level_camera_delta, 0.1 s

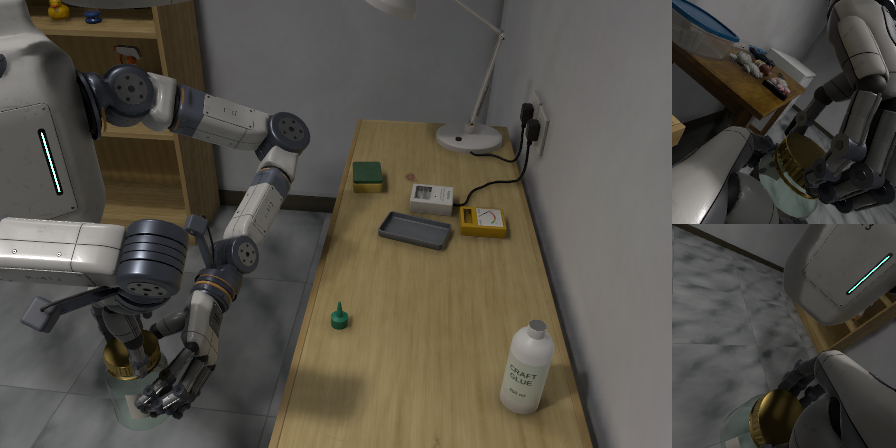R -257 509 505, -4 100 3, -65 -5 76, 56, tips 15 8 124, 21 78 125, 5 80 125, -12 74 122, -28 75 109. L -256 561 509, -79 30 -53, -56 0 83, 69, tips 14 -10 124, 20 -95 127, 4 -92 125, -12 -92 122, -28 -103 103. Camera 642, 0 55 84, 100 0 0

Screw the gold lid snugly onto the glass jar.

R500501500499502500485t502535494i499481496m501489498r500497499l500500500 L500499500500500500485t504469494i499506501m501515499r500504500
